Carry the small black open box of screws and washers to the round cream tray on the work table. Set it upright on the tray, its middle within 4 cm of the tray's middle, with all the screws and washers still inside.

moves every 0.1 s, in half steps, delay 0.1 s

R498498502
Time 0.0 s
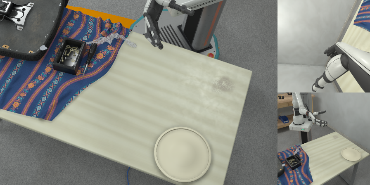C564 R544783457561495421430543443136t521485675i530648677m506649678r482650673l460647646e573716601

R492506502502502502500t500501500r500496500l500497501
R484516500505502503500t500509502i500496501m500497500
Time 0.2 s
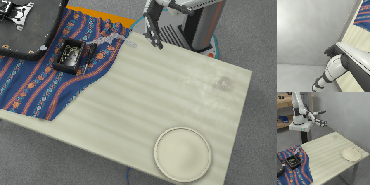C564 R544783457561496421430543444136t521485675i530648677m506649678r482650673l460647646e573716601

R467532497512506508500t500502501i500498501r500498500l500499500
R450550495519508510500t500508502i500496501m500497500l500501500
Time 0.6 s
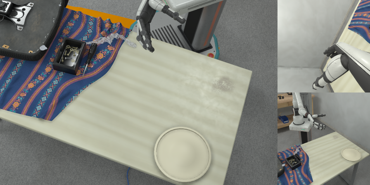C564 R535793456557508418425545452132t521491677i530644678m506646678r482646673l460646647e571716597

R430562506525514513500i500501500
R428560508523514513500i500501500
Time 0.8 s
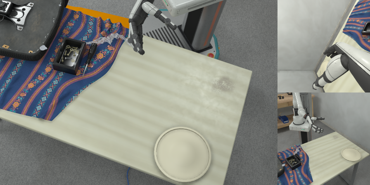C564 R527801456553519417421545459135t521489676i530644678m506646678r482646673l460645647e569715594

R429560512524512515500
R426558517524512515500
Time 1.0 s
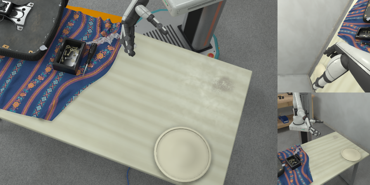C564 R519808457548528417417544467136t521488676i530645678m506645678r482646673l460644647e566715590

R427556521523514513500
R427554523523514513500
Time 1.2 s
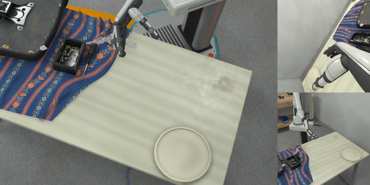C564 R511815459543538418413543474136t521488676i530645678m506645678r482646673l460644647e564715587

R426554527523514513500
R425550529523514513500
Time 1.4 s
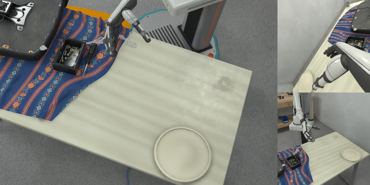C564 R502822462538547420410541482136t521488676i530645678m506645678r482646673l460644647e561716584

R425550533523512513500
R424546536524512515500
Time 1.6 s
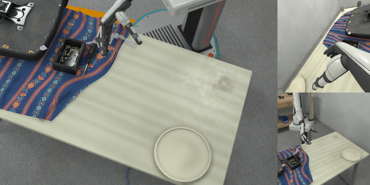C564 R494828465532556423408538489136t521488676i530645678m506645678r482646673l460644647e558716581

R426546537522514516500
R427544539522514514500
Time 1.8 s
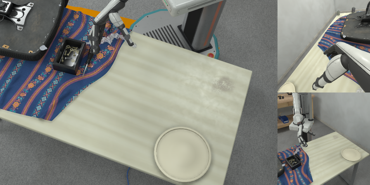C564 R485834469526564427406533496136t521488676i530645678m506645678r482646673l460644647e555717578

R433540540521512512500
R437532537519510512500
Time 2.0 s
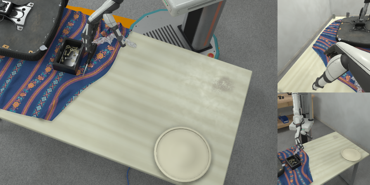C564 R477840474520570432404529503136t521488676i530645678m506645678r482646673l460644647e552718575

R442530536517510511500
R440530536517510513500
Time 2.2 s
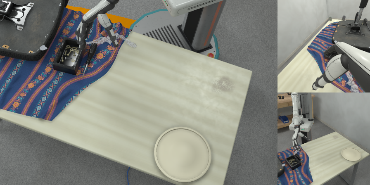C564 R470844478515576436404525508136t521488676i530645678m506645678r482646673l460644647e549719573

R437534539518510514500
R435534539518510514500
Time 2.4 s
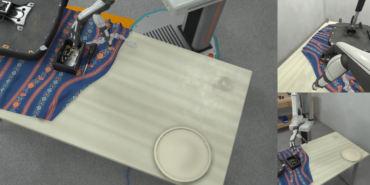C564 R463848482509580441403521513136t521488676i530645678m506645678r482646673l460644647e546720571

R432538544518512514500
R430542543518512516500
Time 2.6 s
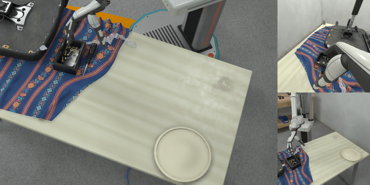C564 R453854488502585448403513519136t521488676i530645678m506645678r482646673l460644647e540723567

R431548540518510516500
R443550529513508513500
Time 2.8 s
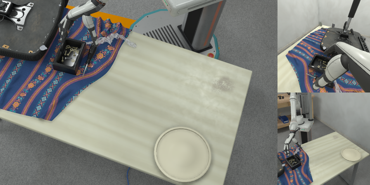C564 R447858492497588453403508522136t521488676i530645678m506645678r482646673l460644647e537724566

R461548517508504510500
R480536504504502507500
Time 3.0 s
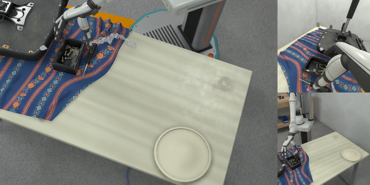C564 R440864495492590457403503524136t521488676i530645678m506645678r482646673l460644647e532727562

R496524499
R502510500
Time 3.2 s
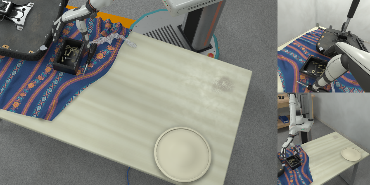C564 R439868495490590458403501524136t521488676i530645678m506645678r482646673l460644647e528730560

hold
R502498502
